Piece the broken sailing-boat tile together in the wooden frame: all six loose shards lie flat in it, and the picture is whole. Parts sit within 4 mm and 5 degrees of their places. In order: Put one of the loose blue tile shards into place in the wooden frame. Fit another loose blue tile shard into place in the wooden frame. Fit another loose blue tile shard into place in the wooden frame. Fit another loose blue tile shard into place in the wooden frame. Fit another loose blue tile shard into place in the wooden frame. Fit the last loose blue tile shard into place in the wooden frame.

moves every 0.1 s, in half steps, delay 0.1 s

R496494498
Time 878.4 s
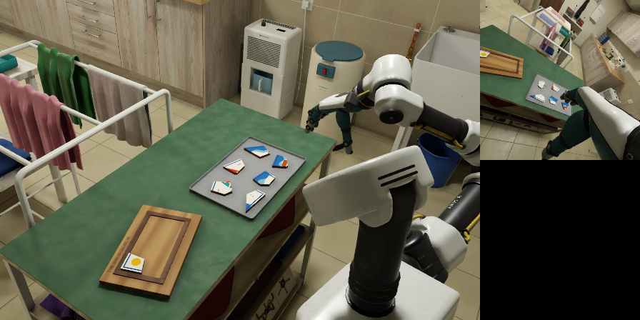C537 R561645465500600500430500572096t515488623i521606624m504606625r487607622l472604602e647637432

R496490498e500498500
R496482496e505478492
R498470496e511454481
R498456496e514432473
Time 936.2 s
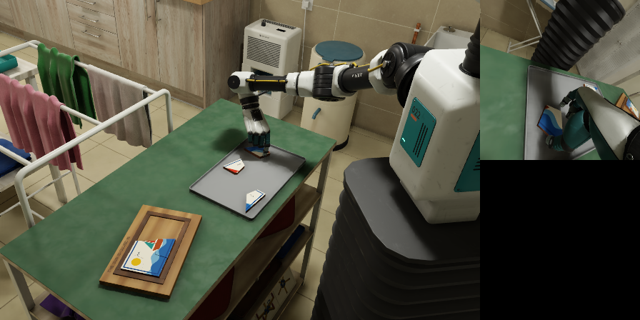C537 R528720559500600500541500409043t515507624i515586625m507543574r490540566l478539559e573645534

R504508496
R502506496500500502500
R502506496
R502504496
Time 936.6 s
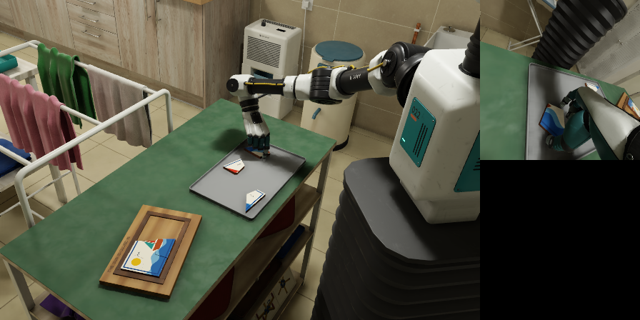C537 R528723559500600500541500409043t515507624i515586625m507543574r490540566l478539559e571646533

R504500496
hold
hold
Rt500505500i500495500
hold
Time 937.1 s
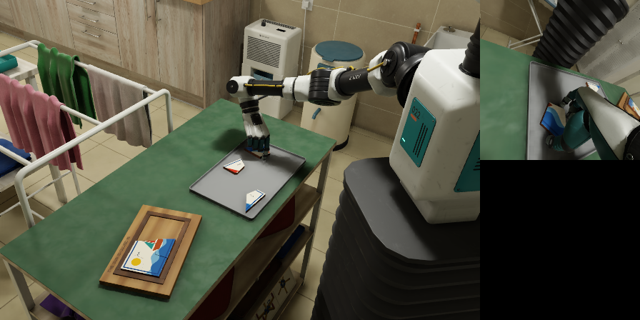C537 R528724559500600500541500409043t515507624i515586625m507543574r490540566l478539559e570647532

Rt500505500i500495500
Rt500504500i500495500
R502496496t500502500i500497500l501500500
Rt501506500i501493500m500500498r500501498l501501499
Rt501507500i501491500m500500497r500500497l501501497
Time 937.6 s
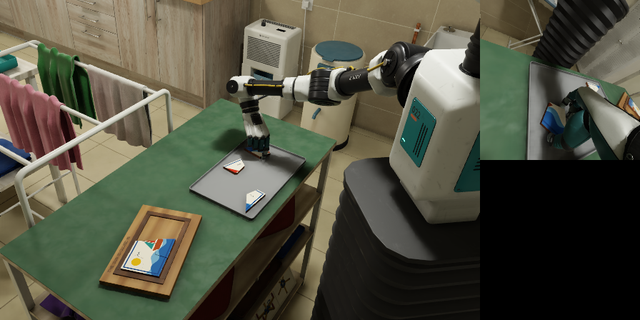C537 R528724559500600500541500409037t515511624i515582625m507543574r490540566l479539559e570647532

Rt500508499i501491499m500500497r500500497
Rt500509499i501491499m500500497r500500497l501500498
Rm500500497r500500497l500500498
Rm500500497r500500497l500500498
Rm500500497r500500497l500500498
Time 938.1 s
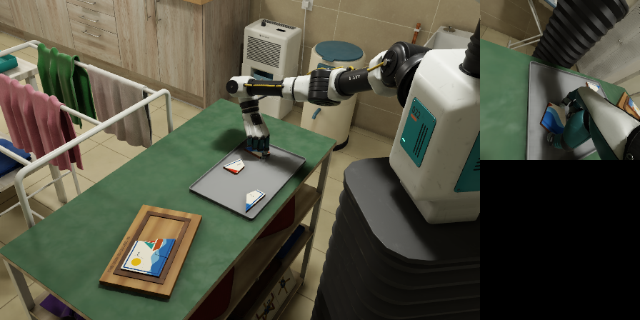C537 R528724559500600500541500409035t515512624i515581625m507544570r490540562l479540556e570647532

hold
Rm500500497r500501497l500501498
hold
hold
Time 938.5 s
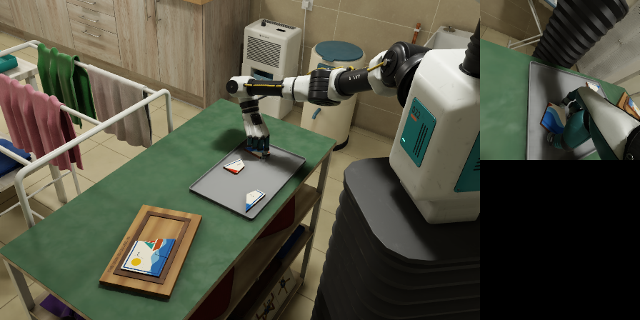C537 R528724559500600500541500409035t515512624i515581625m507544566r490541558l478541553e570647532

R502488498m500501498r500501499l500501499
R502478496
R499464490500504500500
R492458481500510500500r500501499
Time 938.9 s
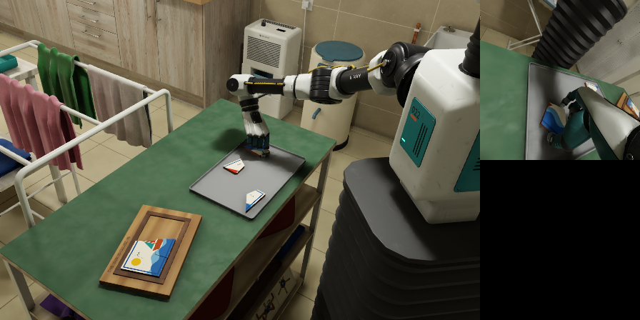C537 R527722559500600500541500409036t515512624i515581625m507545563r490542557l478542552e571646533

R479456460502522500500
R463462433502536500500
R447474408500550500500
R433486393500560502500
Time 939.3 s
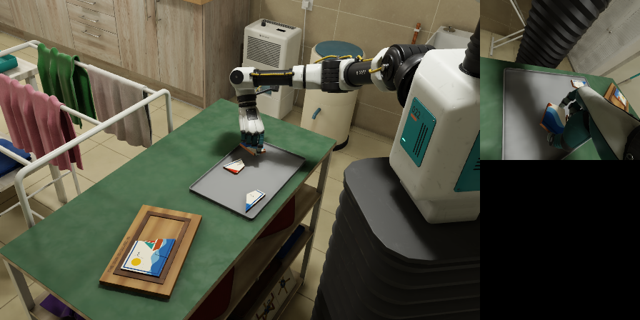C537 R522714550500600501523501403036t515512624i515581625m507545563r490542556l478542551e579641539

R429494385500566502500
R427496383500568502500
R427498383500566502500
R426498381500566502500
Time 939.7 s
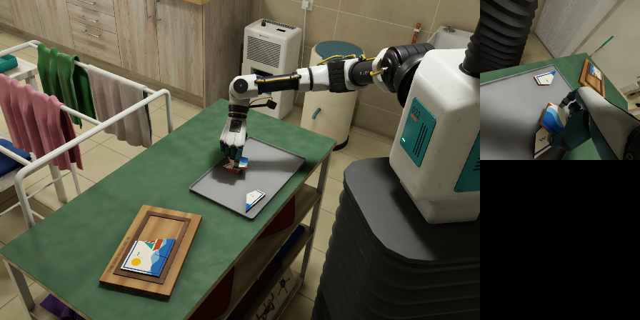C537 R507714527501600502479502402036t515512624i515581625m507545563r490542556l478542551e584641540

R424498382500568502500
R422496382500568502500
R422496382500568502500
R423496384502568502500
